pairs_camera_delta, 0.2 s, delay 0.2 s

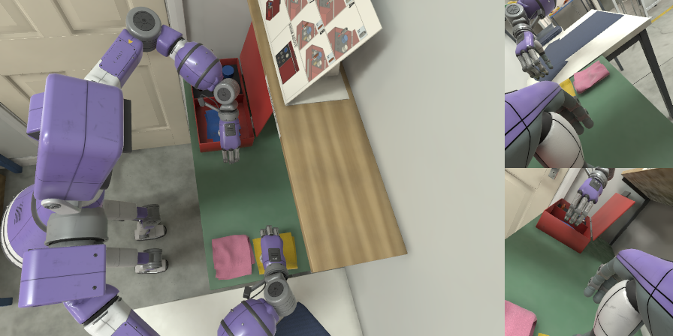R 37 242 968, -10 11 99, 2 -99 11, 50, tips 15 14 124, 21 79 125, 4 79 125, -13 80 122. L -93 -59 1068, -10 41 91, -18 -90 39, 53, tips 15 -13 124, 21 -81 125, 4 -81 125, -12 -81 121. Base. Camera 1113, 11 -35 -93

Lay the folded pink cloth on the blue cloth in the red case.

R: position x=+15 y=+30 z=+10 rotation rx=-3.5 ry=-0.8 rz=-3.1 grip=+1 thumb thumb_x=+0 thumb_y=+0 thumb_z=+0 index index_x=+0 index_y=+1 index_z=+0 middle middle_x=+0 middle_y=+0 middle_z=+0 ring ring_x=+0 ring_y=+0 ring_z=+0 | L: position x=+8 y=+84 z=-19 rotation rx=+0.0 ry=+0.2 rz=+0.4 thumb thumb_x=+0 thumb_y=+0 thumb_z=+0 index index_x=+0 index_y=+0 index_z=+0 middle middle_x=+0 middle_y=+0 middle_z=+0 ring ring_x=+0 ring_y=+0 ring_z=+0 | base forward=+0 left=+0 turn_left=+0.0
